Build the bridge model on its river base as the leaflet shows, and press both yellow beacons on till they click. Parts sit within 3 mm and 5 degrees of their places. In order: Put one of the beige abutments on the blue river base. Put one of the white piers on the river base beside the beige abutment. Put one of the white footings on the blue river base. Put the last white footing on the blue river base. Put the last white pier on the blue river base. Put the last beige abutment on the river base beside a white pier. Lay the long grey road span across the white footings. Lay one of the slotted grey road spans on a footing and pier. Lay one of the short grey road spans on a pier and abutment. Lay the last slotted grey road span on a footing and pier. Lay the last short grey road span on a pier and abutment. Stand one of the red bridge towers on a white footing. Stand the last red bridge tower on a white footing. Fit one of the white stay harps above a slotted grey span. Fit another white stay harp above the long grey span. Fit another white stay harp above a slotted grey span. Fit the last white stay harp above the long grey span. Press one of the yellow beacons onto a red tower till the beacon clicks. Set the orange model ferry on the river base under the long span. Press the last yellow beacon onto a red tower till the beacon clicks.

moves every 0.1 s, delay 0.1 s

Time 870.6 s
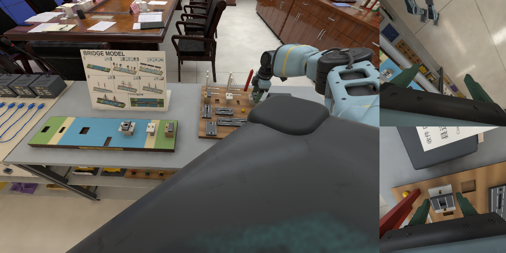C551 R587630410499600501491501400064e594548337 L394551242499600501422500438110e373525173 E462551

hold
hold
R500500500500500500460
R500500500500500500460
R500500500500500500460
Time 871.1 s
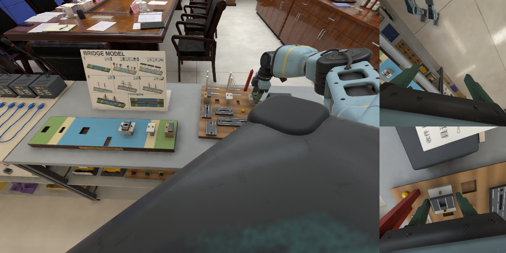C551 R587630410499600501491501400050e594549337 L394551242499600501422500438110e373525173 E462551

R500500500500500500460
R500500500500500500490
R500500500500500500490
R500500500500500500490
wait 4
R500496500
R500490500
R499484500e505490498
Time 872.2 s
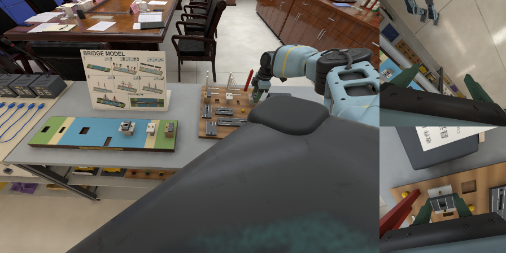C551 R587630410499600501491501400050e594549337 L394551242499600501422500438110e373525173 E462551

R498479499
R493473497
R486469493
R471473486
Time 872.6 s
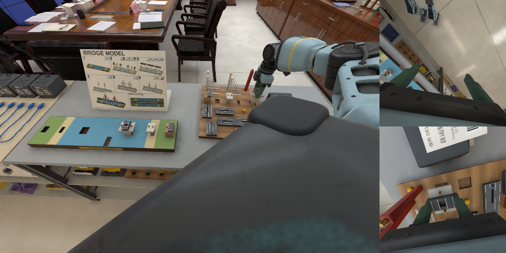C551 R586620409499600502491501400050e598544335 L395551242499600501422500438110e373525173 E462551

R455480479
R446487476499499500500
R444492475
R444495474499499500500e492495506
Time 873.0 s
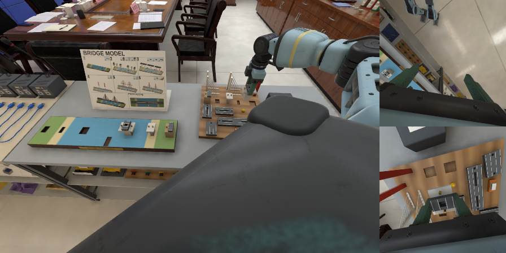C551 R569611401499600502491501400050e602541333 L395551242499600501422500438110e373525173 E462551

R443496473e488494508
R443496474500499500500e485496510
R444497474e479495513
R443497474499499500500
